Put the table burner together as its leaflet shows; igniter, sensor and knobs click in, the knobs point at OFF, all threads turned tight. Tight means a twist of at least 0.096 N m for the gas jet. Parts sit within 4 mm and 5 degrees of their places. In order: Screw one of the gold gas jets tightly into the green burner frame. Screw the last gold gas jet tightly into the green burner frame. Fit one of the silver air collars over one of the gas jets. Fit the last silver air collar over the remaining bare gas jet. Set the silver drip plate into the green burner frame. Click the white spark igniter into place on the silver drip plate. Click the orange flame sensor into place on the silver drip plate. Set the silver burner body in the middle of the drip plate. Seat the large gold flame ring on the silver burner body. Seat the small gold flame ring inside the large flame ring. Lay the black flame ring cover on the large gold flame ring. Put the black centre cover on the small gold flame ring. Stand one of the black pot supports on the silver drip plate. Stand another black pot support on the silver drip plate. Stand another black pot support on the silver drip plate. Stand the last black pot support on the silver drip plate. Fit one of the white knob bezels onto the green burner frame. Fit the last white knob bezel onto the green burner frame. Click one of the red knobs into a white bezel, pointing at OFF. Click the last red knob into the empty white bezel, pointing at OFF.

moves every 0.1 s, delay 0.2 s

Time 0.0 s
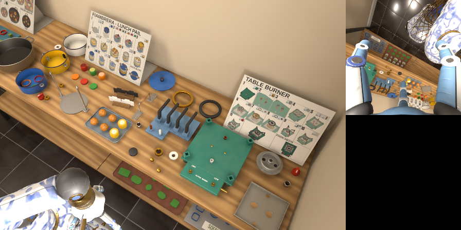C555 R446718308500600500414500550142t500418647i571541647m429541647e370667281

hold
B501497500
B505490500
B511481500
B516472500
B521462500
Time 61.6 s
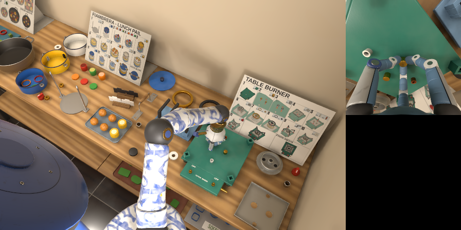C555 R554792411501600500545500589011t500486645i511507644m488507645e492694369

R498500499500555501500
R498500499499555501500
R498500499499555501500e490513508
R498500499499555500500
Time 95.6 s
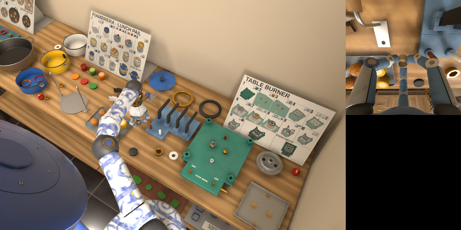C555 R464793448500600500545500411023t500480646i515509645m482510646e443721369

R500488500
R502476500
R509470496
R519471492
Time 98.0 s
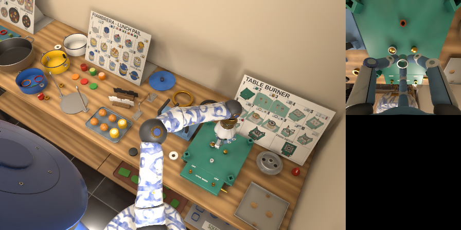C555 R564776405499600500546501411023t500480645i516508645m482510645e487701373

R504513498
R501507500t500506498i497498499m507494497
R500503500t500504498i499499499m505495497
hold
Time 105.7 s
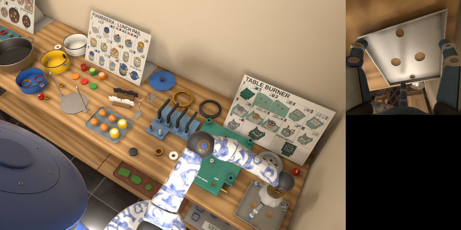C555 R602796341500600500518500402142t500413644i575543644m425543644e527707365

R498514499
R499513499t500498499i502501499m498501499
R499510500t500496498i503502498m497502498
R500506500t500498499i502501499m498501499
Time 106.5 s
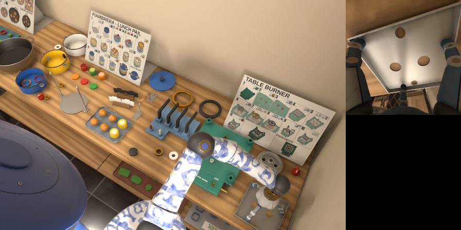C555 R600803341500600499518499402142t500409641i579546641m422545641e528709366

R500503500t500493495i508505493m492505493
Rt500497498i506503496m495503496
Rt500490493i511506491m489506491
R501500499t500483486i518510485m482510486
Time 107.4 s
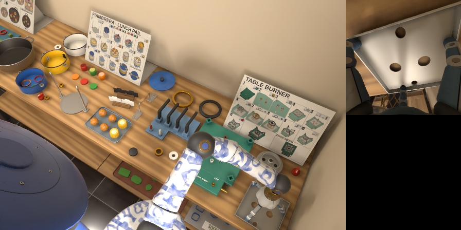C555 R601802341500600499518499402142t500406636i581546642m419546642e528709366

Rt500469472i532522459m467522459
Rt500468470i534524455m465524455
Rt500466468i534524454m465524453
Rt500466467
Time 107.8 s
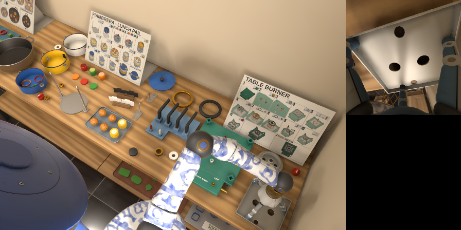C555 R601797341500600500518500402142t500404634i581544642m419544642e526707365

R499497500t500465466m465525453
R498487502t500464465i534525455
R496476506t500463463m465526452
R491468515t500463462i533525455
R484467525499499500500t500463462m465527451e475487506
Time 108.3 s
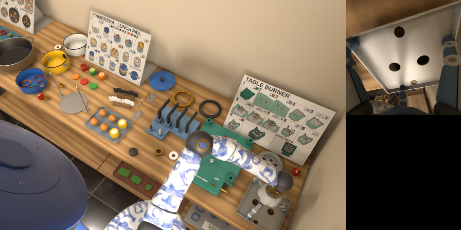C555 R600795341500600500518500402142t500404634i581544642m419544642e526706365

R479471533t500463463i533526455e469490509
R476477538t500463463i533526454m465527450e469493509
R475483540t500463463
R475486542499499501500t500463463i534526453m465527449
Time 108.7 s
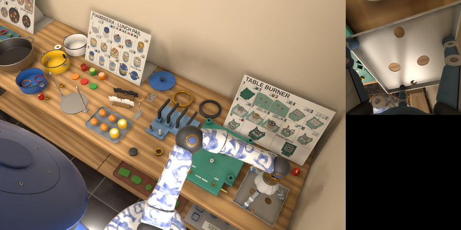C555 R595782351501600499519499402142t500404633i581544642m419544642e516700367

R474489543t500463463i534527453m465528449
R474491543499499500500t500463463m465528448e473502507
R474493542t500463463e474504507
R473495542500499500500t500462462i534527452m464527447e477505507
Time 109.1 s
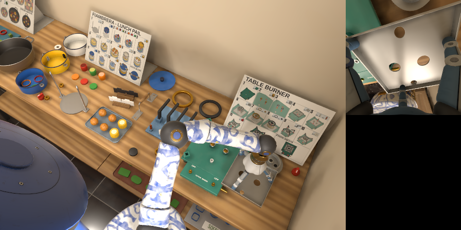C555 R585777368500600498519498402142t500404633i581544642m419544642e503698370

R473498543500499501500t500462463e480506506
R474501543499499501500t500462463i534527451m465528447e482508506
R474503543t500461463i535527450e484509506
R474506542500499500500t500461463e486510506
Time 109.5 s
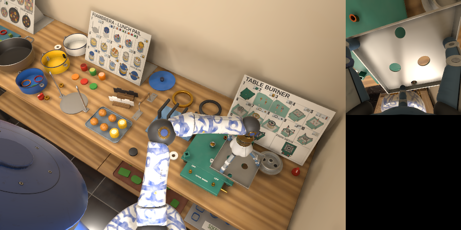C555 R574775386501600498520498402142t500405633i581546641m418545641e493701373

R476511538500499500500t500461463i535527449e488513507
R480516533t500461462i535526448
R488519521t500460462i535526448
R494518509t500460462i535526448
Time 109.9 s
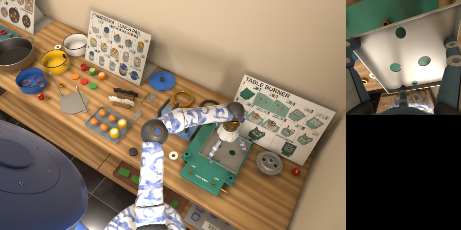C555 R564778404501600497521496402142t500406634i582546641m419546641e487705376

R498512502t500460462
R500506500t500460462
R500501499500499500500t500460462
Rt500460462i535527448
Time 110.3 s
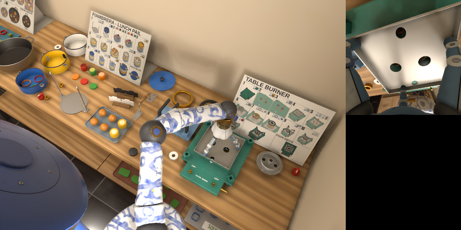C555 R560785410500600497521497402142t500406634i582546640m419547641e486710378

R500499499t500460462
Rt500460462
Rt500460462
Rt500460462
Rt500460462
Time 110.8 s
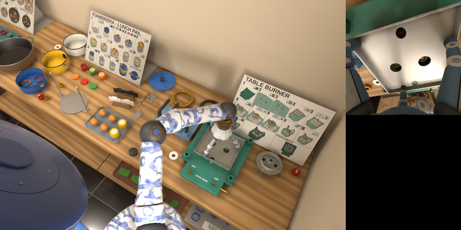C555 R560786410500600497522497403142t500407634i582547640m419547641e486710378

Rt500460462
R500499500t500460462
R500503502500501500500t500460462
R500507503t500460462
R500512502t500460462
R500513500t500460462
R500513499t500460462
R500511499t500460462
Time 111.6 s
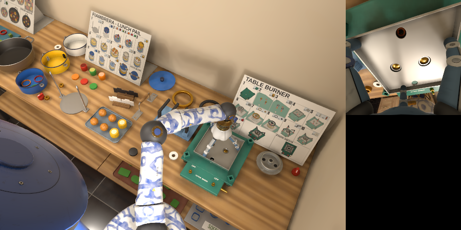C555 R560789411500600497521497402142t500407634i582547640m419547641e486711378

R500506500t500460462
Rt500460462
Rt500460462
Rt500460462
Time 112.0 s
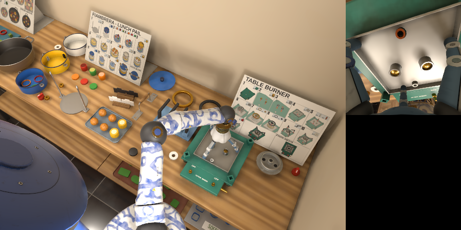C555 R560794411501600497521497402142t500407634i582547640m419547641e486713379

Rt500467475i527525462m471524462
Rt500468477i526525463m472523463
Rt500473482i514516483m484515482
R500500499t500489496i504504495m495504495
R500499499t500496501i499499499m501499499
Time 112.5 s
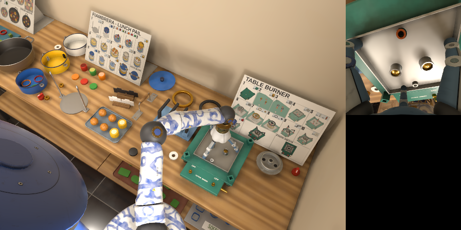C555 R560794411501600498522498402142t500408637i581548641m419548641e486713379

R500497500t500498501i497498500m502498500e500504501
R500496500t500503503i495498502m504498502
R500495500t500506504i495497503m505497503
R500494500t500506504
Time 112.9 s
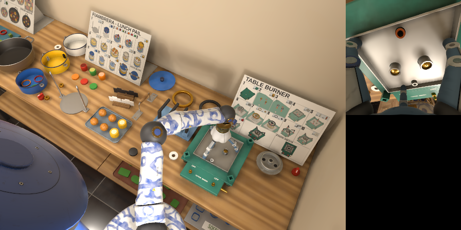C555 R560793411501600497522497402142t500405639i579546641m421546641e486713379

Rt500505503
Rt500502501i497498502m505497503
Rt500509503i487492505m515491506
Rt500499499i501500500m501500500
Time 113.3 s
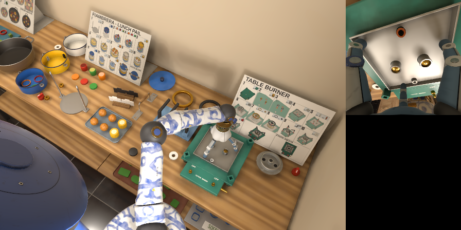C555 R560791411501600497521497402142t500412643i575544644m425544644e486713379

R500498499t500499500i503502499m496502498
R499488500
R498475500t500502502i499500501m499500500
R492469502t500505502i497498501m504497502
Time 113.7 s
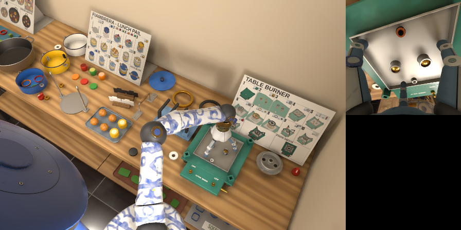C555 R560791410500600497521497402142t500413644i573542645m428542645e486713379

R485470504t500509504i490494504m514492505
R481476506t500506501i496498501m502499501
R481483505500499500500t500502501i495497502m503498501
R481488505t500511503i484490504m515492503e485496497
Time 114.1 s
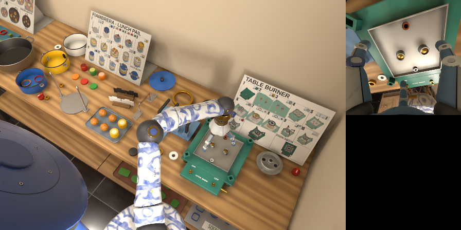C555 R556779412501600497521497402141t500420647i568540647m434538648e484707376

R480490505t500500499i498499499m502499499
R480492506t500502499i500500498m500500498
R481493506t500501498i504502497m496502497
R481494506500499500500i499500498m500500498
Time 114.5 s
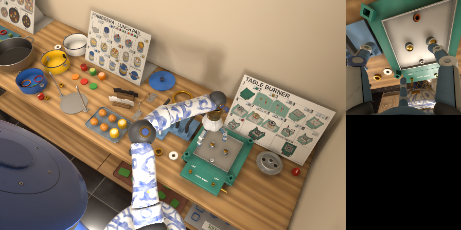C555 R548774414501600498522497403126t500425648i560535649m441534649e477704375

R481495506t500506499i496497499m503499499
R480495505t500506500m504498500
R480496505500499501500t500507500i496497500m504498500
R480497505t500509500i495497500m504497500e487500497
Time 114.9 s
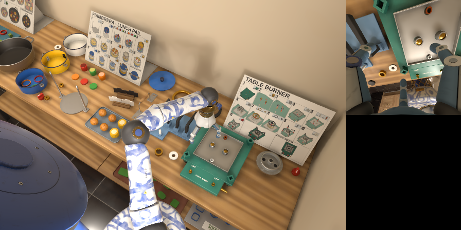C555 R540771417501600498523498403123t500429646i560534646m440535647e472702373

R481498506t500509500i495497500m506497500e487501497
R481498506t500507500i495497500m504497500e487501496
R481498505t500506500i495497500m506497500
R480498505501499500500t500505500i495497500m504497500
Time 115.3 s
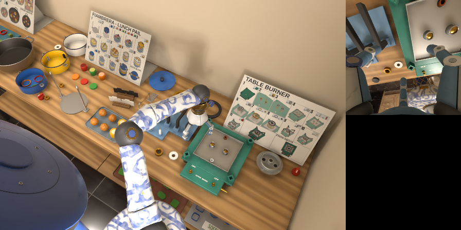C555 R532770420501600498524498403108t500440647i554531646m445532647e466702371

R481499506t500506500i493497500m506497500
R481499506t500506500m504497500
R481500506t500506500i494497500m506497500
R480500506t500506500i495497500m509495500
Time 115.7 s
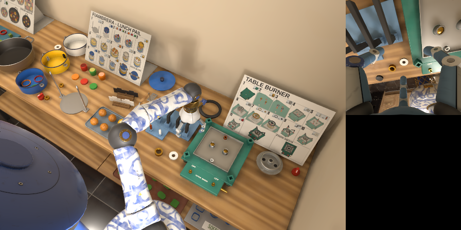C555 R524770422501600499525499403094t500447647i548528646m451528647e461701369

R480500505500499501500t500505500i494496500m506497500
R481501505t500504500m504497500e490503497
R481501506t500504500i494497500m505497500e489504497
R480502506t500505500e489504497
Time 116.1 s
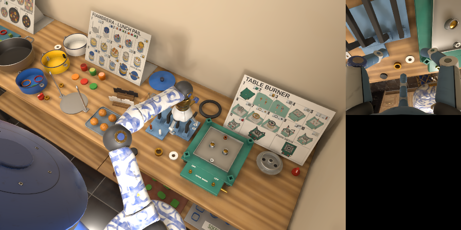C555 R516770425500600499525499403079t500454647i542524646m458524647e457701367

R480503506500499500500t500507500i494497500m506497500
R481503505t500505500i492495500m509495500
R481503505t500506500i495497500m506497500
R480504506t500505500i492495500m505497500
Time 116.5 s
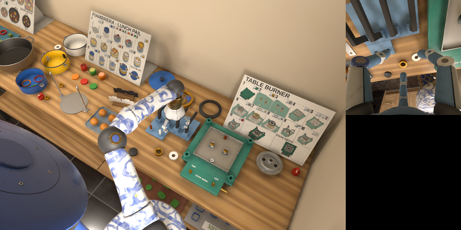C555 R507771427501600499526499404067t500460647i536521646m464521647e453703366

R481505506501499500500t500507500i495497500m506497500
R481507506i495497500m504497500
R481508505t500506500i495497500m506497500
R481512506t500505500m504497500
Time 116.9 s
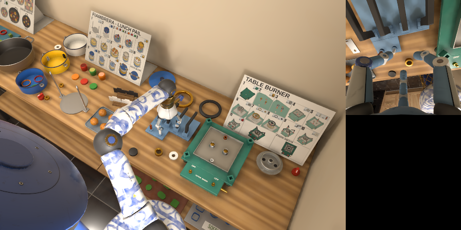C555 R499773430501600500527500404050t500467647i528517646m471517647e449704365

R481516505t500505500i496498500m504497500e490511500
R487519504t500505500i496498500m504497500e492512501
R495519502t500504500i496498500m505498500e496510503
R499515500t500506498i493495497m508496497
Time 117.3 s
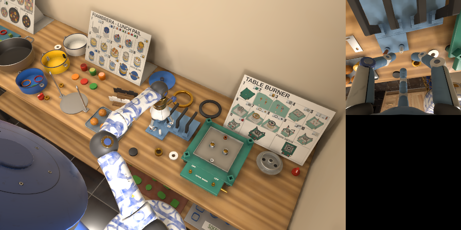C555 R492778432501600500527500404039t500473647i524514646m476514647e445707364

R500508499t500512495i485491493m515491493
R500503500t500501500i499499500m501499500
R500501500t500502500i497499500m503498500
Rt500493503i507504504m493505504
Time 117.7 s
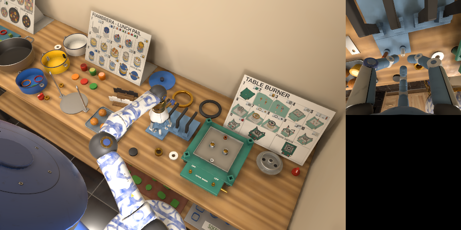C555 R491784432501600500527500404016t500483644i513508643m487508643e444710365

Rm495503502
hold
hold
hold
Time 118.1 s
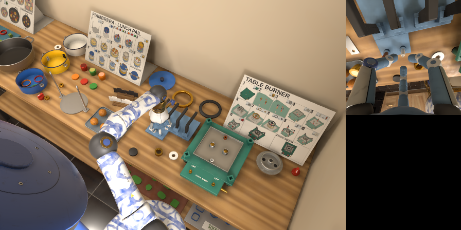C555 R491784432501600500527500404028t500477646i518511646m482511646e444710365

R502504502500499501500
R503509503
R503513503
R501514501
R500515500
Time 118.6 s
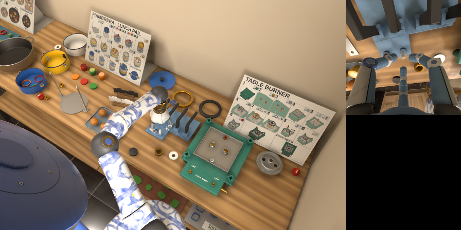C555 R492786433500600500528500404030t500476647i519511646m480511646e445711366

R500514499
R500509500
hold
hold
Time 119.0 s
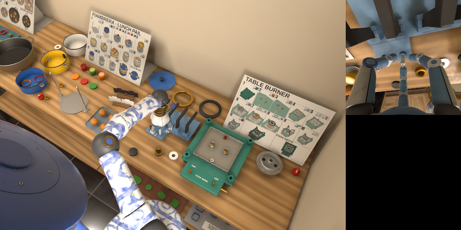C555 R492792433500600500528500404030t500476647i519511646m480511646e445713367

Rt500503500i498499500m502499500
Rt500505500i496498500m504498500
Rt500505500
Rt500505500i496498500m504498500
Rt500505500i496498500m504498500
Rt500505500i496498500m504498500
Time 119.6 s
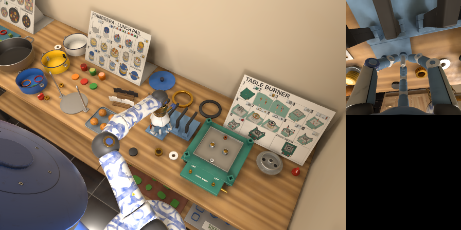C555 R492793433500600500528500404023t500481647i517510646m483510646e445714367

Rt500505500i496497500m504497500
Rt500505500i496497500m504497500
Rt500505500i496497500m504497500
Rt500500499i496498500m500500499
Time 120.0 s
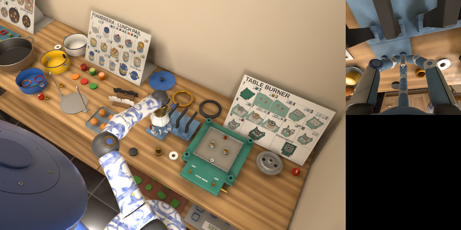C555 R492793433500600500528500404013t500487647i512507647m487508647e445714367

Rt500503498i496498498m504497498
Rt500509495i490494493m512493493
Rt500512494i487493491m515491491
Rm514492492
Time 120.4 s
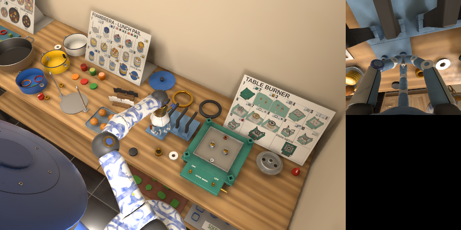C555 R492793433500600500528500404009t500488647i510506647m488507647e445714367

R500498500i488493493
R500493500
R500487499
R500483499e500495498
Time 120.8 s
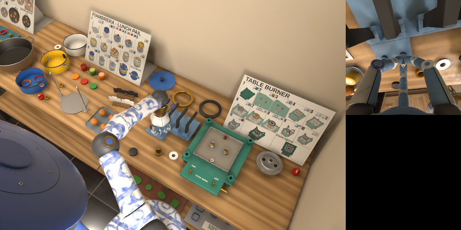C555 R492792433500600500528500404007t500489646i509505646m489506646e445714367

R500482500e500495498
R501488500e501496499
R501495500e501498500
hold
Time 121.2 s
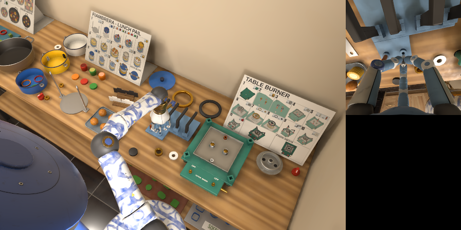C555 R492786433500600500528500404007t500489646i509505646m489506646e445711366

hold
R506490495
R514480490
R527475482
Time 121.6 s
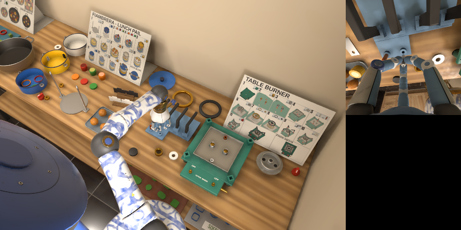C555 R492785433500600500528500404007t500489646i509505646m489506646e445711366

R538477475e511482496
R545482471t500511495i487493492m514491492e513484498
R547486469t500513494i485492491m516490490e515486499
R548489468t500514493i483491489m517489489e518487501
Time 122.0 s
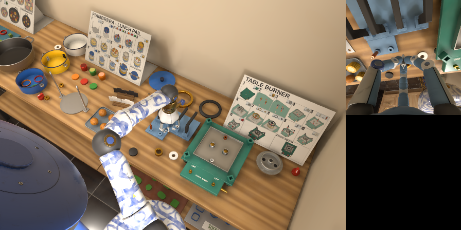C555 R504775425500600500528500404007t500489646i509505646m489506646e448704364

R548491468t500515492i483490488m518488488e520488502
R549494468t500514492e523490504
R549497468e525492505
R549500468t500512494i486492491m516490490e527494506
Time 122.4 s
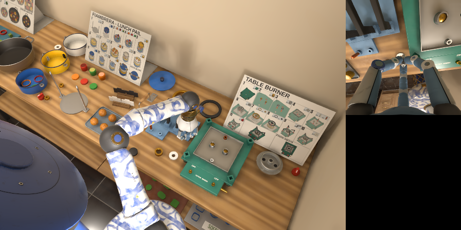C555 R524771411499600500528500404006t500490646i509505646m489506646e455698365

R547503469t500511494i488493492m514491491e528495506
R544510471500500499500t500510495i488493493m513491492e528499507
R539516475t500511494i487492492m514491491e526503508
R525519484t500512494i485491491m516490490e518507508
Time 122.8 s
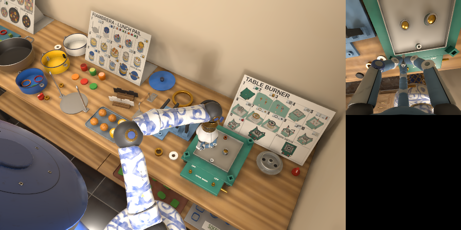C555 R543772398499600500528500404006t500490646i509505646m489506646e467695367

R511519493t500514492i484490489m517489488e508508507
R502514498i483490489m518488488
R500508499t500510495i488493493m513491492
R500503500
